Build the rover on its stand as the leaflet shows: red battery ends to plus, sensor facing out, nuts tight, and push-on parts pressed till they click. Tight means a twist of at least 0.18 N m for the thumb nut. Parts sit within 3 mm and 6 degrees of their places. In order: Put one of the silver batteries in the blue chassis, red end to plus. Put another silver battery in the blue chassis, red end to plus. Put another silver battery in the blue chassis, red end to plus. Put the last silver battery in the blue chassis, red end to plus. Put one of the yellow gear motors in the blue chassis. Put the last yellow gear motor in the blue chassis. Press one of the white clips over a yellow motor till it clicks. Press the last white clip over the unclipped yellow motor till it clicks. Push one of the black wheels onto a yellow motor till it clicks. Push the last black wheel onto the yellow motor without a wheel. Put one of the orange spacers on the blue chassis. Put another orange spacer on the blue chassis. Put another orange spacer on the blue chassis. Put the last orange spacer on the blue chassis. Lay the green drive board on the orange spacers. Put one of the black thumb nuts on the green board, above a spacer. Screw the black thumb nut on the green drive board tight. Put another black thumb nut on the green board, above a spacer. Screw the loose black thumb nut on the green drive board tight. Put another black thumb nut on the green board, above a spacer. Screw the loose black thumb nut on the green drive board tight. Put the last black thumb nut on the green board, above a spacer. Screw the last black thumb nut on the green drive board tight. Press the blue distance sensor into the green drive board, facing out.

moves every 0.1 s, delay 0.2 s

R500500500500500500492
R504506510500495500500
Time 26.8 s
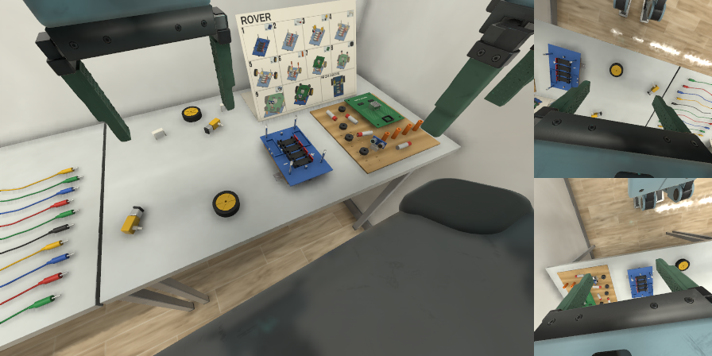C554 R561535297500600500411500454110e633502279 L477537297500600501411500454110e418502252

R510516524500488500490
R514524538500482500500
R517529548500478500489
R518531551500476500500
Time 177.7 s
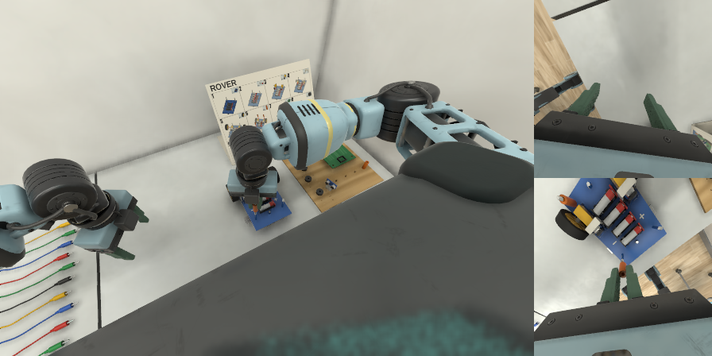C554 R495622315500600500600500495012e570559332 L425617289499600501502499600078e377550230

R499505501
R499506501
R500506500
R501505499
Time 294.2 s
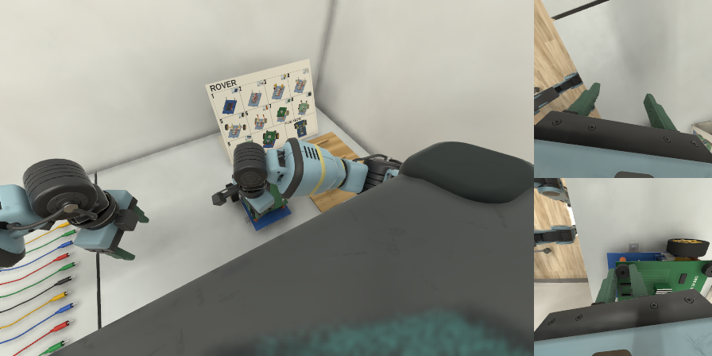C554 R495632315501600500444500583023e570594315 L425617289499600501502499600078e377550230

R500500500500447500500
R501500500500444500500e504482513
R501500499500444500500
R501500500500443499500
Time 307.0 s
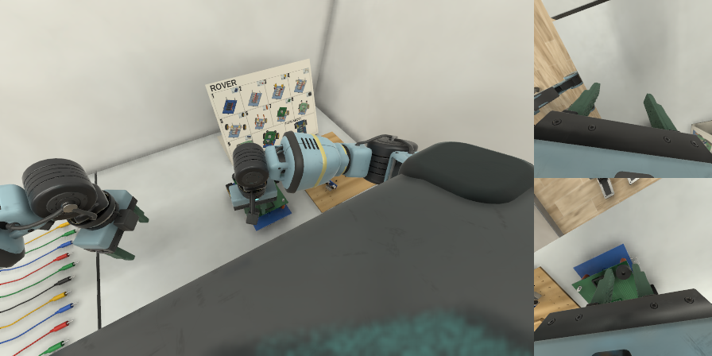C554 R495633315501600500407501464033e571584322 L425617289499600501502499600078e377550230

R501500500499443500500e500484508
R500500501499444500500
R500500501500443500500
R500500500500443500500
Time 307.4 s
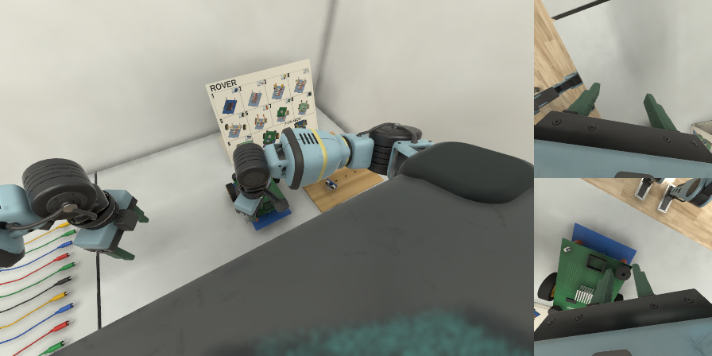C554 R495633315500600500467500406033e571578325 L425617289499600501502499600078e377550230

R500499500500443500500
R500500501500443500500
R500500501500443500500e497486506
R500500500500444500500
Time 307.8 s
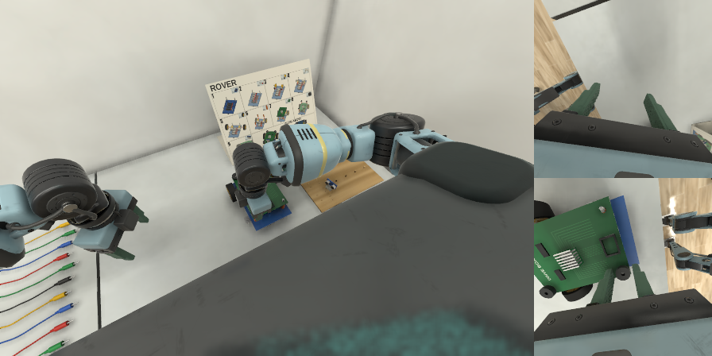C554 R495633315500600500550500413033e571573328 L425617289499600501502499600078e377550230

R500499500500444500500
R500500500500443500500
R499500500500443500500
R499500499500443500500
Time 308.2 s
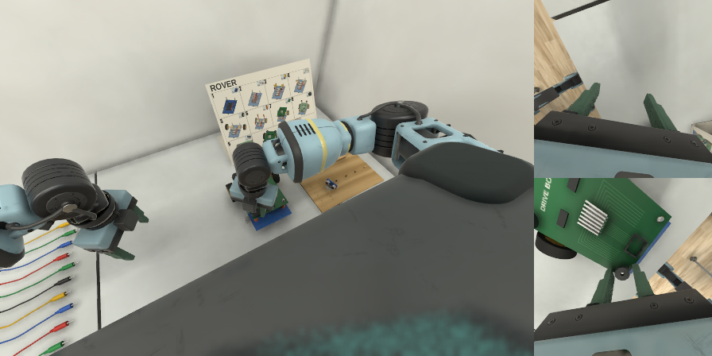C554 R495632316500600501598500481033e570568330 L425617289499600501502499600078e377550230

R500500500500443500500e496487504
R500500500500443500500
R500500500500443500500
R500500500500447500500
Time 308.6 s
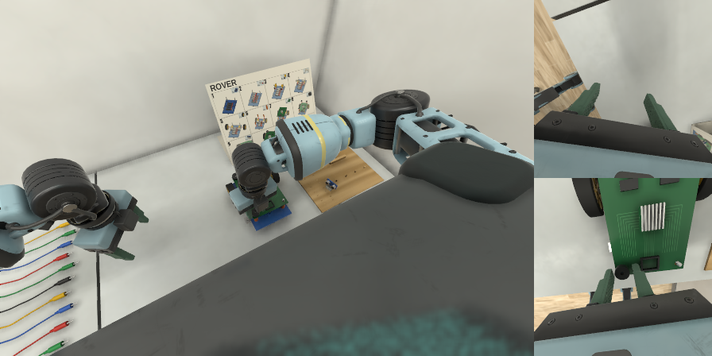C554 R495633316500600501578499562033e569563331 L425617289499600501502499600078e377550230

R500500500500467500500
R500499500500489500500
R500500500
hold
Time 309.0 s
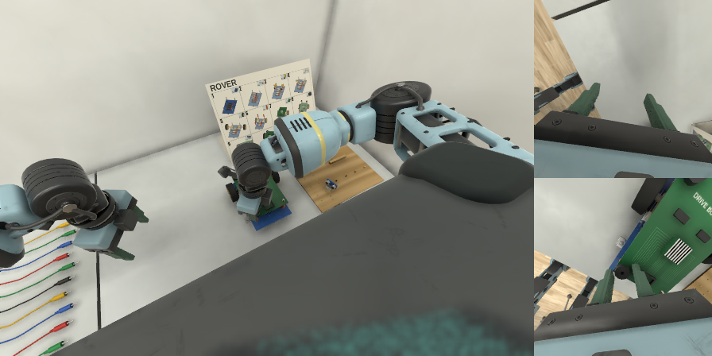C554 R495633315500600501528499596033e568560332 L425617289499600501502499600078e377550230

R500500500500504500467
R500500500500523500500
R500501500500543500500
R500501500500553500500e502507497
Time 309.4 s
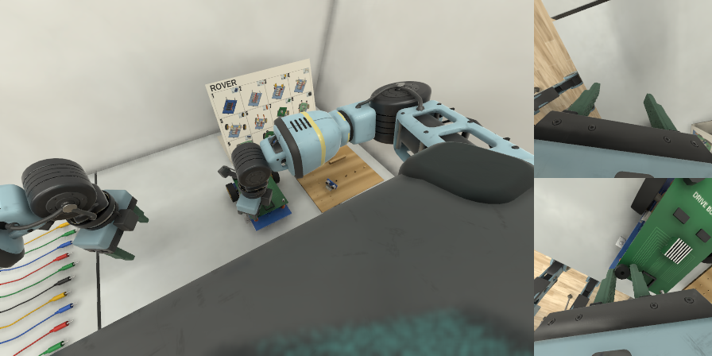C554 R495632315500600501534499594024e568560332 L425617289499600501502499600078e377550230

R500501501500555500500
R500501501500555500500
R501501501500554500500
R501501501500555500500
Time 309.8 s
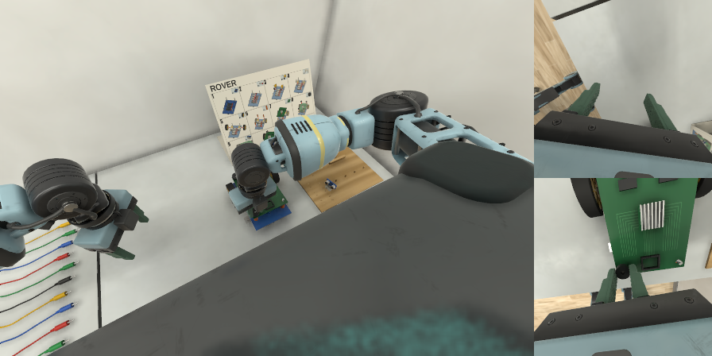C554 R494633316500600500590499543023e568564331 L425617289499600501502499600078e377550231

R501501501500555500500e502509498
R501501501501555500500
R501501501501554500500
R501501500500555500500
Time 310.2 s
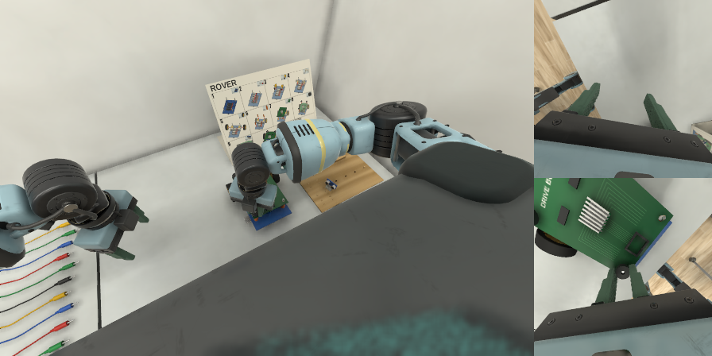C554 R495633315500600500593500463023e570568330 L425617289499600501502499600078e377550230

R501501500500555500500e503509495
R501501500500554500500
R501501500500554500500
R501500500501555500500
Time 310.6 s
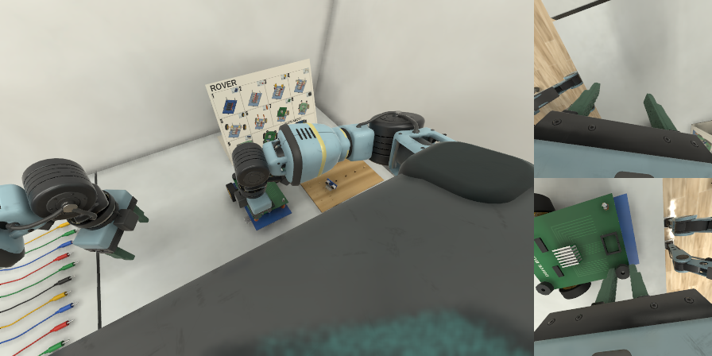C554 R495633316500600500535500406023e570573328 L425617289499600501502499600078e377551230

R501500499501553500500
R501500499500542500500e501508497
R501500499500531500500
R501500499500526500500
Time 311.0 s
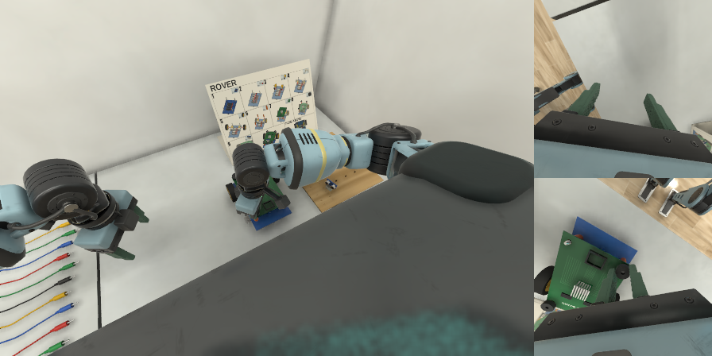C554 R495633316500600500458501409023e571578325 L425617289499600501502499600078e377551230

R501500499500525500500
R501500499500525500500
R501500499500525500500
R500500499500525500500
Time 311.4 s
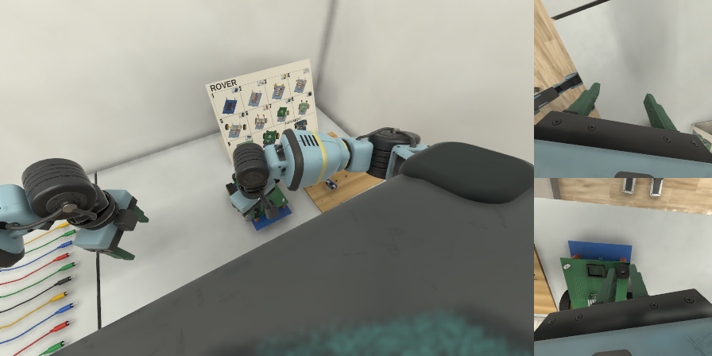C554 R495633315500600501426501433023e572581324 L425617289499600501502499600078e377550230

R500500499500525500500
R500500499500525500500e500504497
R500500499500525500500
R500500499500519500500
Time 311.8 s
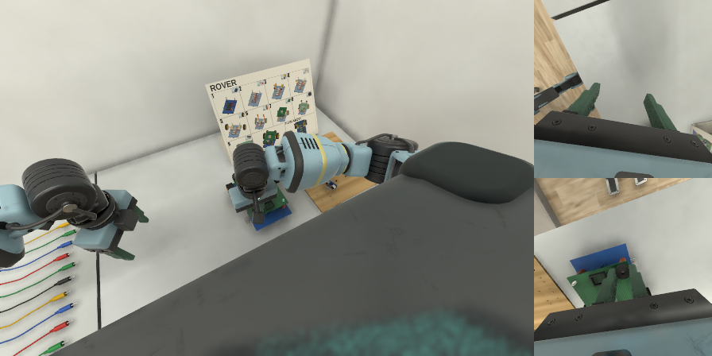C554 R495633315500600501406501465023e571584322 L425617289499600501502499600078e377550230

R500500499500512500500
R500500500500497500500
hold
hold
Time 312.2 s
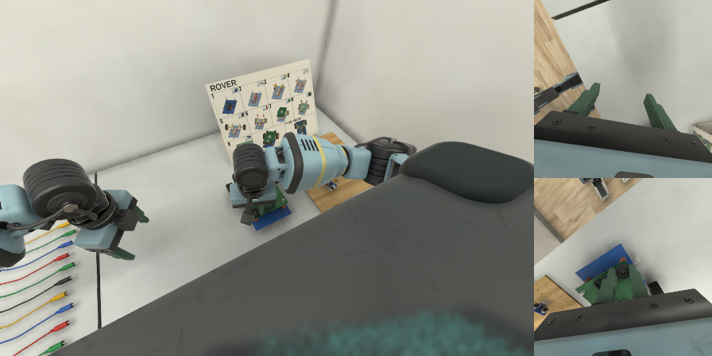C554 R495633315501600501401501487023e571586321 L425617289499600501502499600078e377551230

hold
hold
R500500500500499500510
hold
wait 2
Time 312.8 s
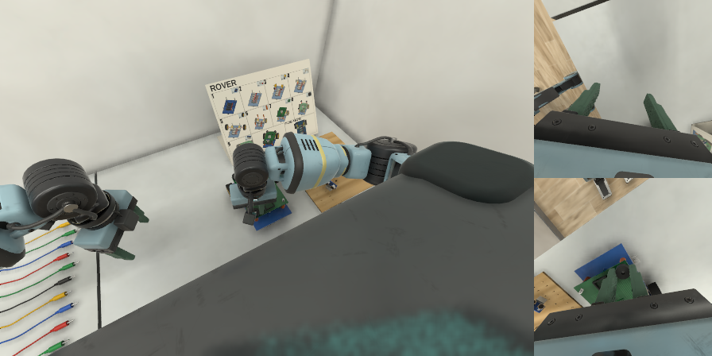C554 R495633316501600501402501482025e571585321 L425617289499600501502499600078e377551230

R500497500
R500487501
R504479507500499500500
R513480522500496500500
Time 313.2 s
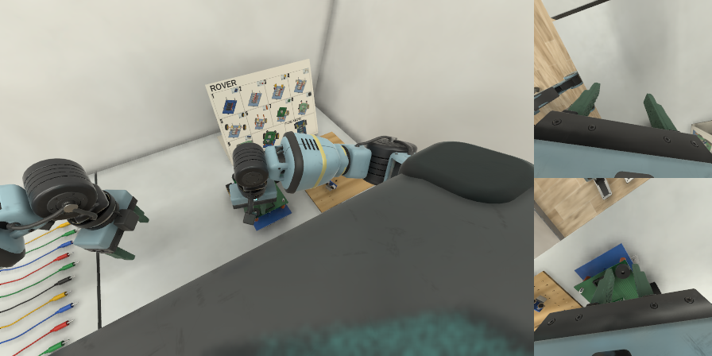C554 R495632315501600501402501481033e571585322 L425617289499600501502499600078e377550230

R521487537500494500500
R526496547500493500500
R528503550499492500503
R529505551499491500500
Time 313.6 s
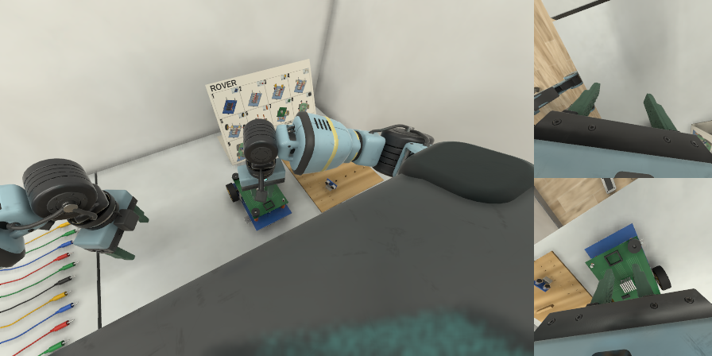C554 R501624327500600501403500475033e576580324 L425617289499600501502499600078e377551230

R529505551500491500500
R529505550501491500500e515487501
R529506551501492500500e511488502
R529506551500492500500e506491502
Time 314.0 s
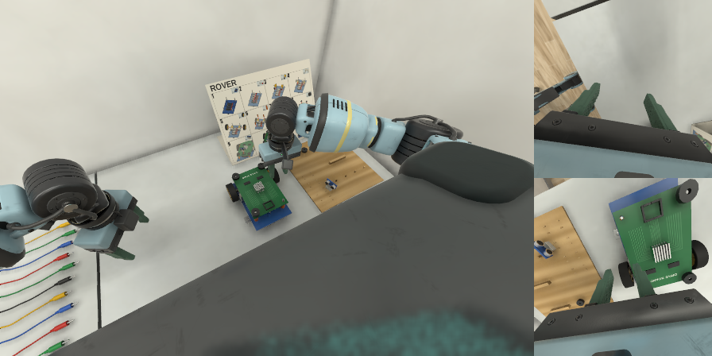C554 R514627349500600499407500462036e586574324 L425617289499600501502499600078e377551230

R529505551500491500500
R530505551501491500503
R529506550501491500500
R529506550500491500500
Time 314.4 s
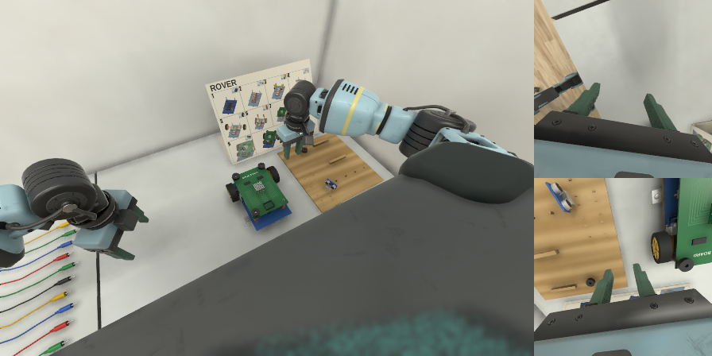C554 R527629371499600499413499451036e589570325 L425617289499600501502499600078e377550230

R526507546500492500500
R519511534501494499500
R512515522
R505515510
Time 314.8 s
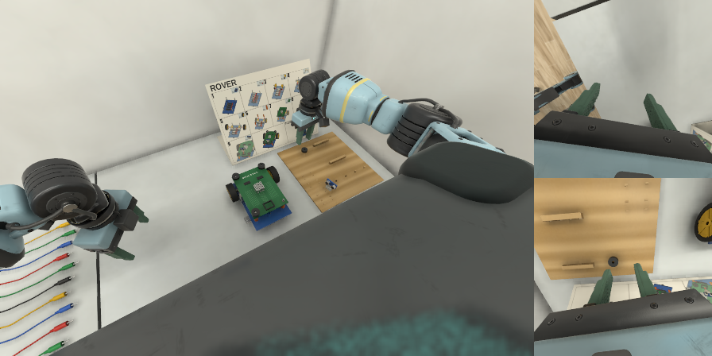C554 R539632391498600498420498440039e583568327 L425617289499600501502499600078e377550230

R500513503
R499510500500499500500
R499507499
R499504500
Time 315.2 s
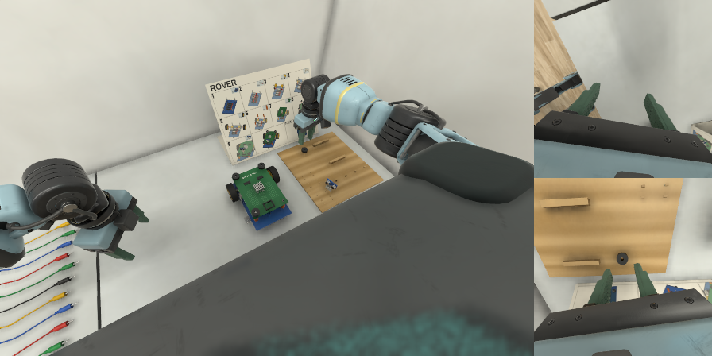C554 R541638396499600499421499439039e576569328 L425617289499600501502499600078e377550230

R500502500
R500501500
hold
hold
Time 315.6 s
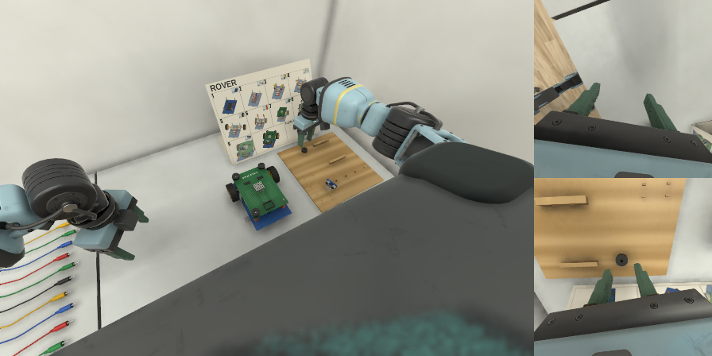C554 R541639396499600499421498439039e575570328 L425617289499600501502499600078e377550230

R503509498500501500500
R505518496500502500500
R504520496
R501515499
R500510500
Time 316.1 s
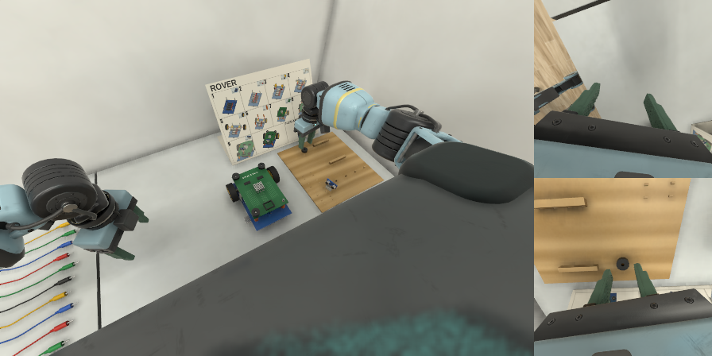C554 R542643395499600499420499440039e576572327 L425617289499600501502499600078e377550230

R500507500
R500505500
R500503500
hold
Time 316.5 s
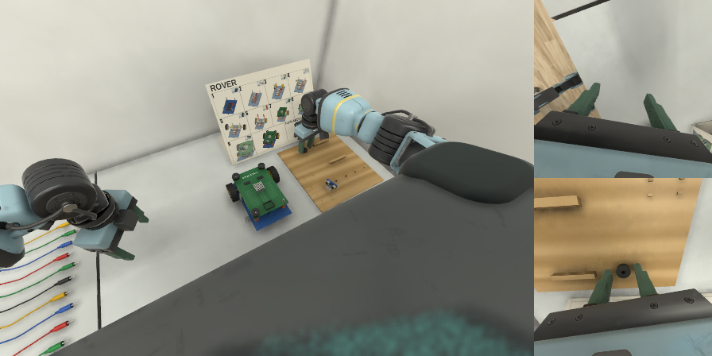C554 R542648394499600499420498440039e574574327 L425617289499600501502499600078e377550230

hold
R500500500500500499461
hold
hold
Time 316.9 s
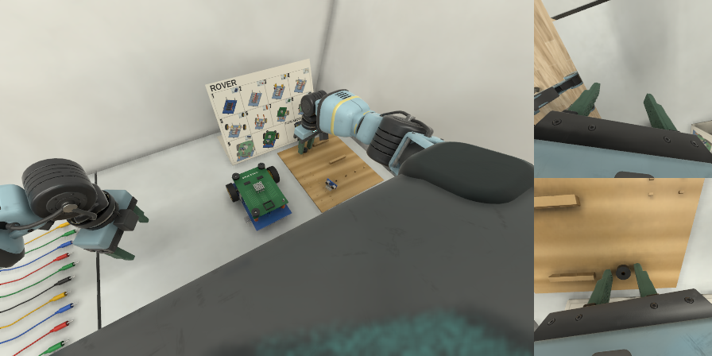C554 R542649394499600499420499440039e573574327 L425617289499600501502499600078e377550230

hold
R500498500
R498490497500500501500
R497482493500497501500e519492500
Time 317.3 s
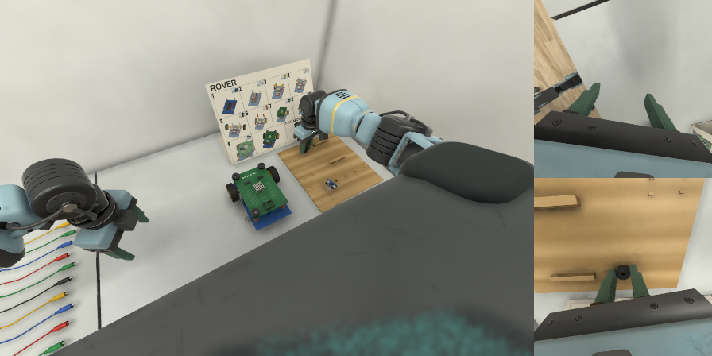C554 R542649394500600499420499440024e573574327 L425617289499600501502499600078e377550230

R495483487500483500500e522491499
R492486481500468500500e522494497
R489488474500457500500e523496495
R488488469499452500500e523495495
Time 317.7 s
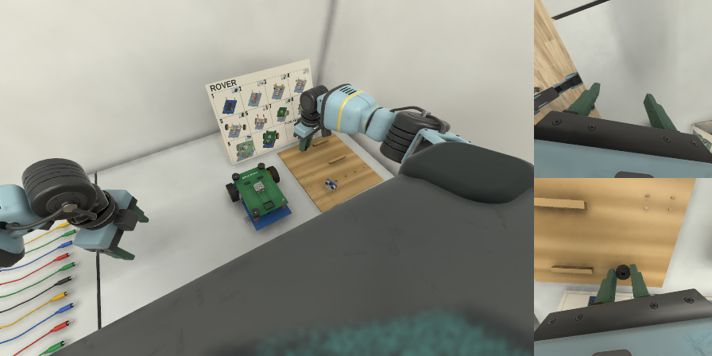C554 R540643390499600500432499427024e580572327 L425617289499600501502499600078e377550230

R487488465499449500500e521494495
R486487465499448500500e518494496
R486486465499449500500e515493497
R486488465499449500500e512493498
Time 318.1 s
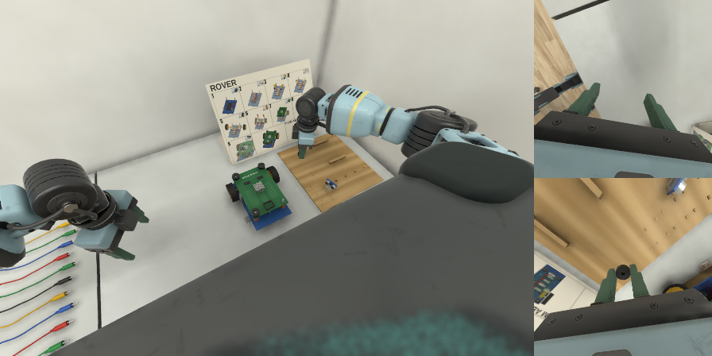C554 R535637377500600500499500400024e590570325 L425617289499600501502499600078e377551230

R486487466500449500500
R487487465499449500500
R487487465499449500500
R486487466500449500500
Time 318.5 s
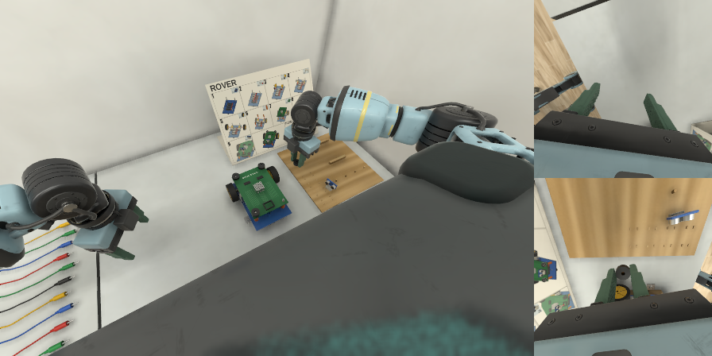C554 R529632361500600501570500428024e595567324 L425617289499600501502499600078e377550230

R486487466500449500500
R486487465499449500500
R487487465499448499500e496492504
R487488467500449499500
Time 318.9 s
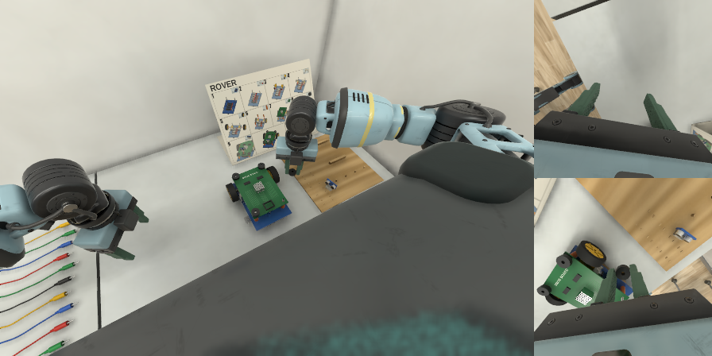C554 R523626346500600501600500498024e597565323 L425617289499600501502499600078e377550230

R488490471500451500500
R490494475499455500500
R492499480499468500500
R494505483499482500500
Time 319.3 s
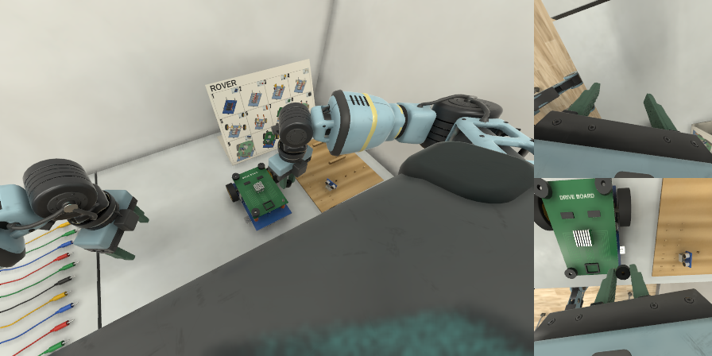C554 R518621333500600501574499567024e595563325 L425617289499600501502499600078e377551230

R496510490500492500500
R498511497
R500510500
R501508500
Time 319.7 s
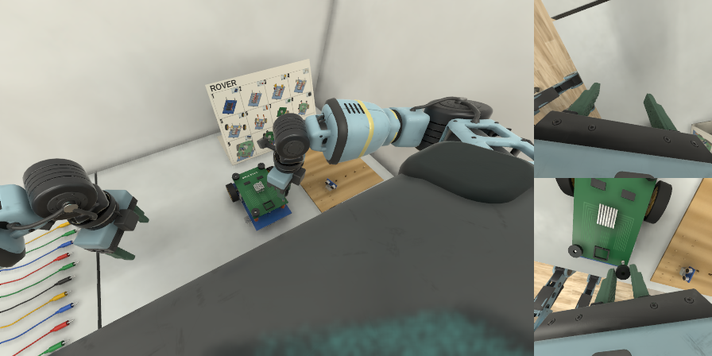C554 R515624327500600501555499584024e592564326 L425617289499600501502499600078e377551230

R500505500
R500502500
R500501500
hold
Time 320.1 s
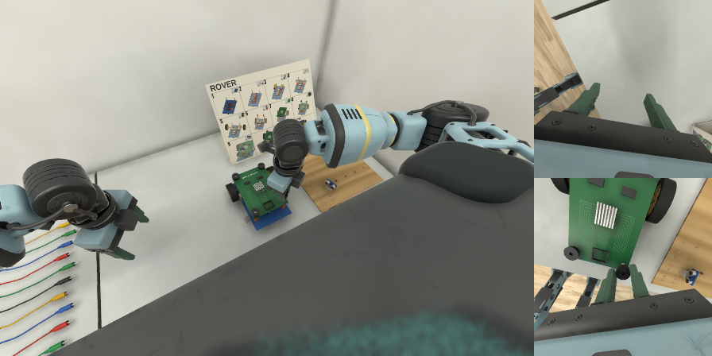C554 R515627327500600501555499584024e592565325 L425617289499600501502499600078e377550230

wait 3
R500502500
R501505500499499500500
R501506500
R501505500
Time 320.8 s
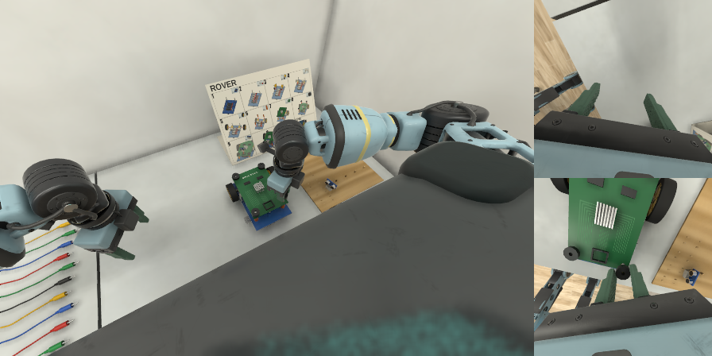C554 R516627327500600501555499583024e592566325 L425617289499600501502499600078e377551230

R500504500
R500504500
R500504500
R500504500
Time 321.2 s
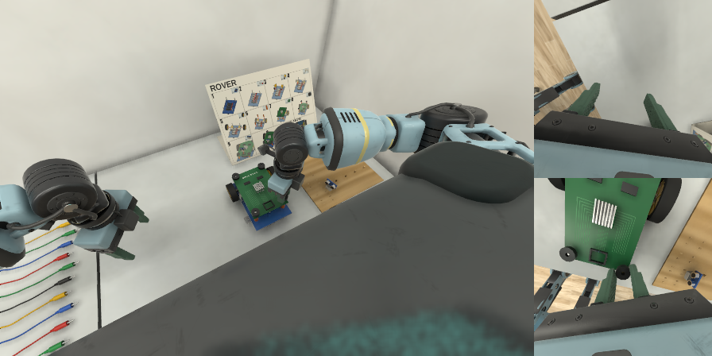C554 R516630327500600500554500584024e592566325 L425617289499600501502499600078e377550230

R500505500
R500505500
R500503500
hold
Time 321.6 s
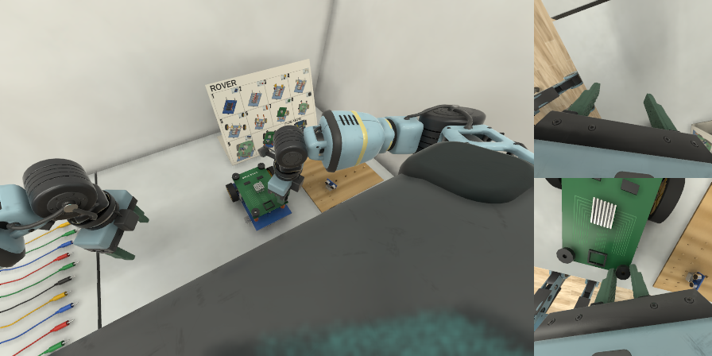C554 R516632327500600500554500584024e592567325 L425617289499600501502499600078e377551230

hold
R501501500500524500500
R501501501500548500500e501504498
R501501501500556500500
